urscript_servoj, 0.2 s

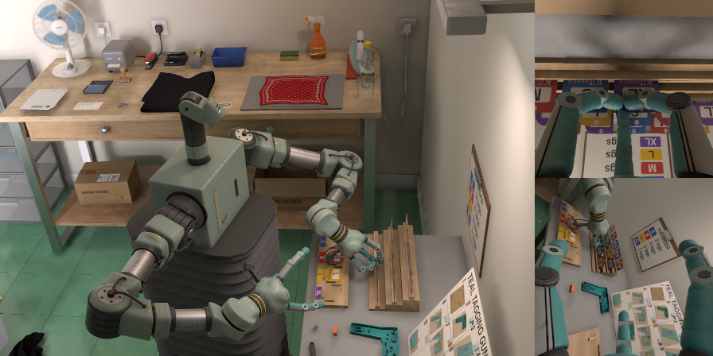R joints -25 100 11 124 -5 39 132, 403 -220 278, 31 93 -20, 89 -21 40, 142, tips 0 -82 147, 71 41 147, -71 41 147. L joints 67 32 -91 126 72 -133 93, 509 150 50, 68 20 -71, -58 73 -35, 4, tips 0 9 133, 8 -5 133, -10 -5 146. Torso joints 353. Base. Camera 875 -1336 1383, -36 75 -55, 92 38 -8
servoj([-0.4308, 1.7505, 0.1864, 2.1645, -0.0952, 0.6808, 2.3023]) # right
rq_move(0) # right
set_thumb([0.000, -0.082, 0.147]) # right
set_index([0.071, 0.041, 0.147]) # right
set_middle([-0.071, 0.041, 0.147]) # right
servoj([1.1615, 0.5545, -1.5902, 2.2007, 1.2500, -2.3190, 1.6280]) # left
rq_move(248) # left
set_thumb([0.000, 0.009, 0.133]) # left
set_index([0.008, -0.005, 0.133]) # left
set_middle([-0.010, -0.005, 0.146]) # left
set_torso([0.353])
set_base([0.000, 0.000, 0.0000])

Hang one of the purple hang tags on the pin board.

servoj([1.1574, 0.5535, -1.5921, 2.1989, 1.2411, -2.3163, 1.6272]) # left
rq_move(249) # left
set_index([0.009, -0.005, 0.132]) # left
set_middle([-0.010, -0.005, 0.147]) # left
